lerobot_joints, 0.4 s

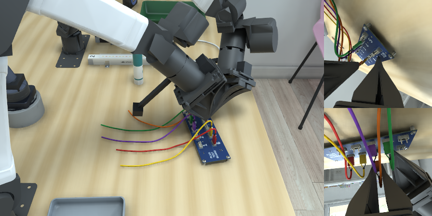R joints 39 13 114 13 109 20, 422 -57 51, 67 13 -73, -21 98 -1, 12. L joints 27 49 67 48 43 -18, 439 -18 21, -16 -74 -66, 73 36 -58, 0. Camera 329 -578 514, 1 76 -65, 100 0 1
{"right_j1.pos": 39.3, "right_j2.pos": 13.3, "right_j3.pos": 113.9, "right_j4.pos": 13.0, "right_j5.pos": 109.0, "right_j6.pos": 20.1, "right_grip.pos": 15, "left_j1.pos": 26.6, "left_j2.pos": 49.0, "left_j3.pos": 66.8, "left_j4.pos": 48.1, "left_j5.pos": 43.3, "left_j6.pos": -18.1, "left_grip.pos": 0}

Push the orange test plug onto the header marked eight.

{"right_j1.pos": 39.0, "right_j2.pos": 13.9, "right_j3.pos": 113.9, "right_j4.pos": 12.7, "right_j5.pos": 108.7, "right_j6.pos": 19.8, "right_grip.pos": 11, "left_j1.pos": 26.6, "left_j2.pos": 49.0, "left_j3.pos": 66.8, "left_j4.pos": 48.1, "left_j5.pos": 43.3, "left_j6.pos": -18.1, "left_grip.pos": 0}
